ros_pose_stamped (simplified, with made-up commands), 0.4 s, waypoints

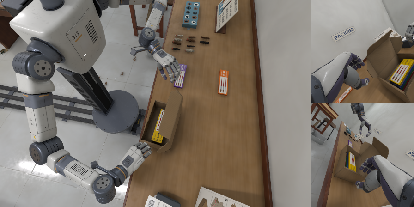R 511 -327 933, 24 39 -89, 14 89 43, 37, tips 15 21 124, 21 73 125, 4 73 125, -12 74 121, -28 75 109. L 507 33 1025, 45 -34 -83, -76 35 -55, 42, tips 15 -18 124, 21 -76 125, 3 -76 126, -13 -77 122, -28 -78 109. Base. Camera 629 -393 1676, -18 38 -90, 93 38 -3
right_pose: {position: {x: 0.5111, y: -0.3273, z: 0.9329}, orientation: {x: 0.097, y: 0.967, z: 0.212, w: 0.104}}
right_gripper: {position: 0.0375}
right_thumb: {thumb_x: 0.0148, thumb_y: 0.0206, thumb_z: 0.1241}
right_index: {index_x: 0.0212, index_y: 0.0732, index_z: 0.1250}
right_middle: {middle_x: 0.0038, middle_y: 0.0730, middle_z: 0.1254}
right_ring: {ring_x: -0.0122, ring_y: 0.0735, ring_z: 0.1213}
right_little: {little_x: -0.0277, little_y: 0.0754, little_z: 0.1091}
left_pose: {position: {x: 0.5072, y: 0.0326, z: 1.0245}, orientation: {x: -0.503, y: 0.813, z: -0.273, w: 0.108}}
left_gripper: {position: 0.0425}
left_thumb: {thumb_x: 0.0151, thumb_y: -0.0185, thumb_z: 0.1243}
left_index: {index_x: 0.0212, index_y: -0.0758, index_z: 0.1255}
left_middle: {middle_x: 0.0035, middle_y: -0.0760, middle_z: 0.1256}
left_ring: {ring_x: -0.0128, ring_y: -0.0766, ring_z: 0.1217}
left_little: {little_x: -0.0278, little_y: -0.0783, little_z: 0.1092}
base: {forward: 0.0000, left: 0.0000, turn_left: 0.000}

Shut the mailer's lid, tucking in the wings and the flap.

right_pose: {position: {x: 0.5376, y: -0.3653, z: 0.9529}, orientation: {x: 0.208, y: 0.930, z: 0.299, w: 0.054}}
right_gripper: {position: 0.0462}
right_thumb: {thumb_x: 0.0148, thumb_y: 0.0160, thumb_z: 0.1242}
right_index: {index_x: 0.0212, index_y: 0.0768, index_z: 0.1251}
right_middle: {middle_x: 0.0038, middle_y: 0.0777, middle_z: 0.1254}
right_ring: {ring_x: -0.0122, ring_y: 0.0780, ring_z: 0.1213}
right_little: {little_x: -0.0277, little_y: 0.0802, little_z: 0.1091}
left_pose: {position: {x: 0.5354, y: 0.0430, z: 1.0086}, orientation: {x: -0.475, y: 0.843, z: -0.248, w: 0.051}}
left_gripper: {position: 0.0482}
left_thumb: {thumb_x: 0.0151, thumb_y: -0.0151, thumb_z: 0.1243}
left_index: {index_x: 0.0212, index_y: -0.0773, index_z: 0.1255}
left_middle: {middle_x: 0.0045, middle_y: -0.0785, middle_z: 0.1256}
left_ring: {ring_x: -0.0128, ring_y: -0.0790, ring_z: 0.1217}
left_little: {little_x: -0.0278, little_y: -0.0799, little_z: 0.1092}
base: {forward: 0.0002, left: 0.0001, turn_left: 0.000}
